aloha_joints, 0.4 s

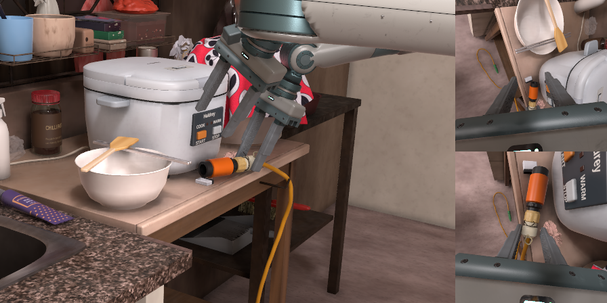R joints 82 28 -96 72 81 -57 152, 798 -150 22, 30 21 -93, 93 -30 24, 42. L joints 93 25 -96 95 63 -72 159, 759 69 166, 51 -7 -86, 85 -8 52, 64. Torso joints 644. Camera 112 1138 457, 48 -83 -27, -86 -51 5
[1.620, 0.434, -1.668, 1.650, 1.104, -1.251, 2.784, 0.50, 1.424, 0.489, -1.678, 1.258, 1.413, -0.991, 2.661, 0.33, 0.644]

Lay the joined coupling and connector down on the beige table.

[1.616, 0.434, -1.670, 1.650, 1.099, -1.249, 2.786, 0.50, 1.489, 0.555, -1.681, 1.387, 1.422, -1.040, 2.720, 0.33, 0.647]
